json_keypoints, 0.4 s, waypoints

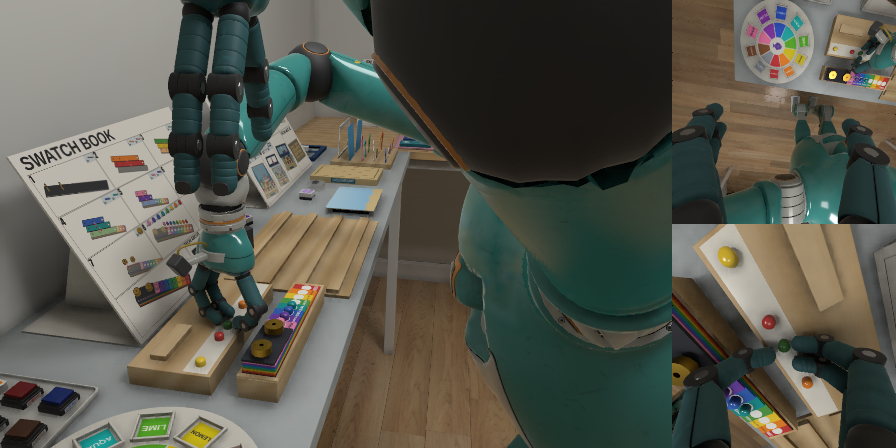R 476 -3 31, 0 0 -100, 85 -53 0, 15, tips 0 -17 130, 12 15 131, -12 15 131. L 375 250 346, 0 0 -100, 0 -100 0, 126, tips 0 75 145, 12 -74 147, -12 -74 147. Base. Camera 266 624 431, 9 -93 -36, -99 -10 0
{"right": {"points": [476.0, -3.2, 151.2, 461.3, 6.1, 31.2, 490.9, -12.4, 31.2], "thumb": [0.0, -16.8, 129.6], "index": [11.5, 15.2, 131.0], "middle": [-11.5, 15.3, 130.5]}, "left": {"points": [374.9, 250.2, 465.7, 375.3, 176.9, 345.9, 375.3, 323.0, 345.6], "thumb": [0.0, 75.1, 145.4], "index": [11.5, -74.1, 146.5], "middle": [-11.5, -74.1, 146.5]}, "base": [0.0, 0.0, 0.000]}

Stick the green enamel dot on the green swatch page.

{"right": {"points": [476.1, -3.1, 150.7, 465.6, 3.5, 30.7, 486.6, -9.5, 30.7], "thumb": [0.0, -10.8, 129.6], "index": [11.5, 10.2, 131.0], "middle": [-11.5, 10.3, 130.5]}, "left": {"points": [375.1, 250.0, 465.7, 375.3, 176.9, 345.7, 375.3, 323.0, 345.7]}, "base": [-0.1, -0.2, 0.000]}
